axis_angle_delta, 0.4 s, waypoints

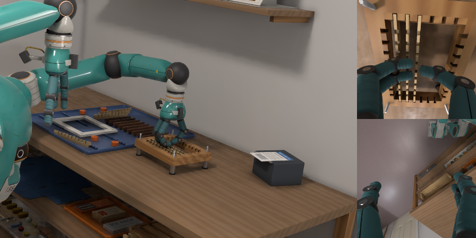R 292 -329 270, 0 0 -100, 0 100 0, 126, tips 0 -75 146, 12 74 147, -12 74 147. L 587 167 54, 0 0 -100, 80 60 0, 9, tips 0 13 129, 12 -12 130, -12 -13 130. Base. Camera 496 -1645 637, 6 96 -26, 99 -3 11

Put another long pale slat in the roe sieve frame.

right position: 0.0 0.0 0.0
left position: -0.7 1.7 4.2; rotation: -0.03 -0.13 -0.99 2.4; gripper: 0.8; thumb: 0.0 0.0 0.1; index: 0.0 -0.1 0.0; middle: 0.0 0.0 0.1
base: 0.0 0.0 0.0
